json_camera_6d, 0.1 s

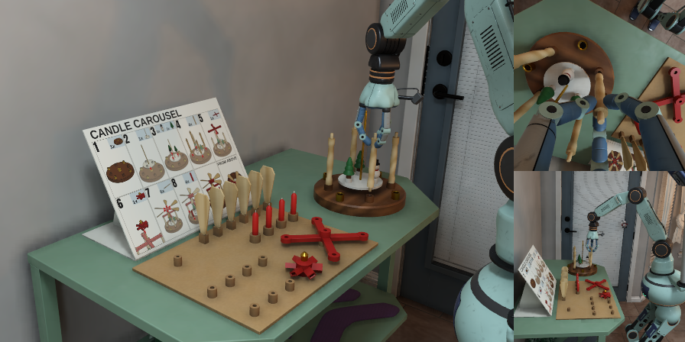R 296 -76 1435, -3 93 35, -69 24 -68, 12, tips 0 -12 146, 13 7 147, -12 8 146. Base. Camera 1436, 2 -94 -35
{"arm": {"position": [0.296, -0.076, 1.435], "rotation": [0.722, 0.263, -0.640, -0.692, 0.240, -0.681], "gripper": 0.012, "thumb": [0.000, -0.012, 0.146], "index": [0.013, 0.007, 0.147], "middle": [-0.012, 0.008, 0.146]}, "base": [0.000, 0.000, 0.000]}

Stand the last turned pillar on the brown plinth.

{"arm": {"position": [0.295, -0.065, 1.440], "rotation": [0.725, 0.250, -0.641, -0.688, 0.233, -0.687], "gripper": 0.000, "thumb": [0.000, 0.000, 0.140], "index": [-0.005, -0.001, 0.137], "middle": [0.004, -0.002, 0.136]}, "base": [0.000, 0.000, 0.000]}
